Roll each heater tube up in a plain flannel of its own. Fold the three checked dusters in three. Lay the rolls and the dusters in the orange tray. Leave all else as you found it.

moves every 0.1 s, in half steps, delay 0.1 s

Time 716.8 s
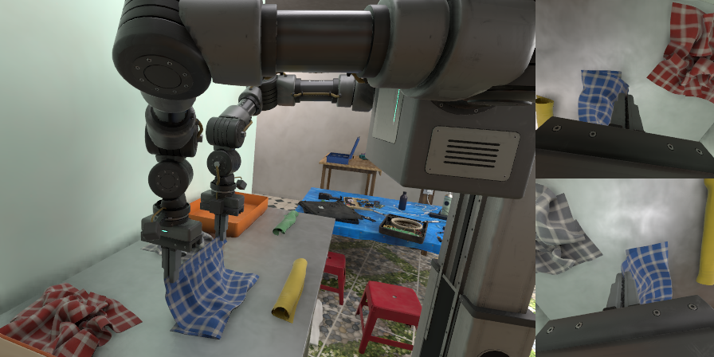C512 R473588438500600500596500471003e494481483 L456588384500600500404500530003e471482336

R485516508 L484516503
R487518508 L484518503
R487518508 L486518502
R487518506 L486518502
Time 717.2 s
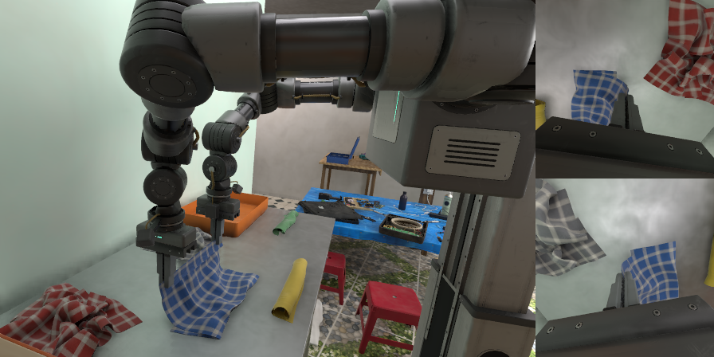C512 R470591439500600500596500471003e494484482 L453591385500600500404500530003e472484339

R489516506 L488516500
R493510505 L492510499
R495506505 L494506499
R499500504 L500500498
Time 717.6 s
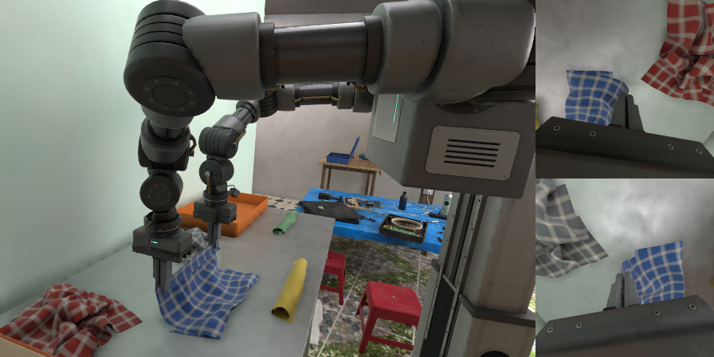C512 R468594440500600500596500471003e494486481 L452594385500600500404500529003e472487341

R504496501 L506496497
R512490500 L511490494
R516488499 L515488492
R518488497 L517488491
